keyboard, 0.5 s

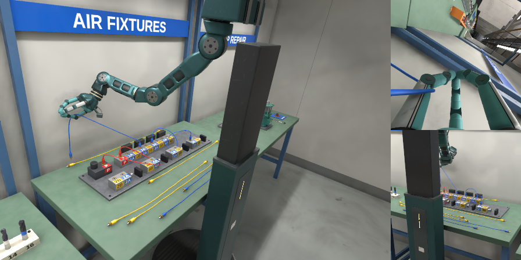R -532 435 997, -63 24 -74, -16 -97 -18, 3, tips 0 -10 152, 8 5 153, -8 5 153. Base. Camera 730, 5 41 91, 99 -12 0

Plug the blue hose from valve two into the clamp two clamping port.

> d1 f9 s57 i2 q6 l1
